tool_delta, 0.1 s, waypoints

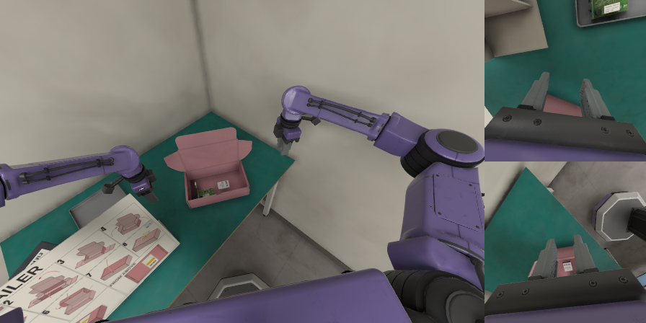R 157 503 462, 0 100 0, 26 0 -97, 29. L -352 613 324, 1 100 -3, -50 3 87, 52. Base. Head -9 52. Camera 1535, 0 78 62, 100 0 0

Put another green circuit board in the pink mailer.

R500500500501501500500 L569515514500502479500 B500500500 E502500
